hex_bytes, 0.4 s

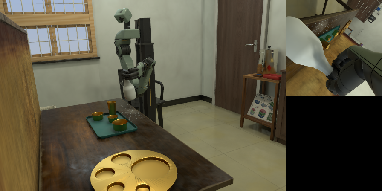R -150 253 1558, -97 7 -23, 24 21 -95, 24, tips 22 32 148, 30 79 148, 8 70 147, -14 51 68. Base. Camera 1185, -1 25 97, 100 5 0

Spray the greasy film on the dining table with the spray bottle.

7FE8427F1800800800EB780B72884980A84A81280485C82E800800800800800800
